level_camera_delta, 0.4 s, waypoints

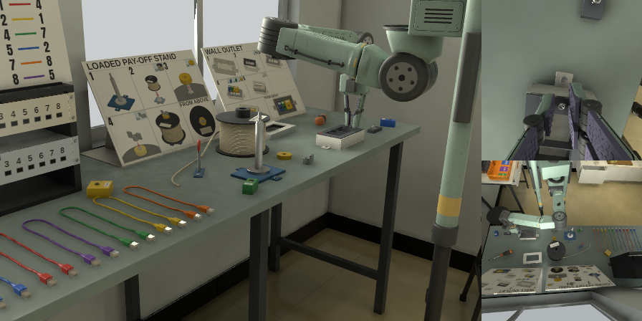R 363 408 1687, 0 100 0, 86 0 -51, 16. Base. Camera 464, 0 31 95, 100 -1 0

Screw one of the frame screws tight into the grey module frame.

R495500501501387501500 B500500500
